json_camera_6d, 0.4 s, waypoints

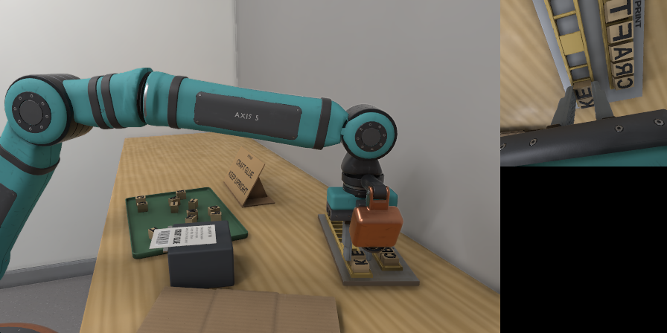R 196 157 652, 2 96 27, 100 -1 -3, 25. Base. Camera 1191, -2 -96 -27
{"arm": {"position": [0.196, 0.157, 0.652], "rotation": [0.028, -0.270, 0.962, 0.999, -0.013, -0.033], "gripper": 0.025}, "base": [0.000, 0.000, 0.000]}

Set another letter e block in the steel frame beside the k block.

{"arm": {"position": [0.196, 0.162, 0.654], "rotation": [0.028, -0.266, 0.963, 0.999, -0.012, -0.033], "gripper": 0.040}, "base": [0.000, 0.000, 0.000]}
